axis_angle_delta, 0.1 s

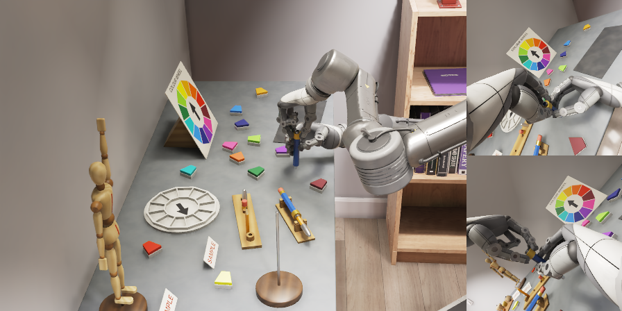R 639 17 102, 32 95 7, 94 -32 9, 8, tips 16 37 134, 26 61 136, 6 61 136, -11 60 131. L 637 23 143, 2 2 -100, -92 39 -1, 12, tips 16 -36 134, 26 -65 136, 6 -63 135, -11 -44 63. Base. Camera 400 1544 1025, 22 -82 -52, -97 -23 -5

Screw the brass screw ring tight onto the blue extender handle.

right position: 0.0 0.1 0.1; gripper: 0.0; thumb: -0.3 2.6 -1.0; index: -0.3 -1.4 -0.6; middle: 0.0 -0.4 -0.2; ring: 0.0 -0.4 -0.1
left position: 0.0 0.0 -0.1; rotation: 0.01 0.03 -1.00 27.0; gripper: 0.0; thumb: 0.1 -1.2 -0.4; index: -0.1 0.7 -0.2; middle: 0.0 0.4 -0.1; ring: 0.0 -0.1 -0.2
base: 0.0 0.0 0.0
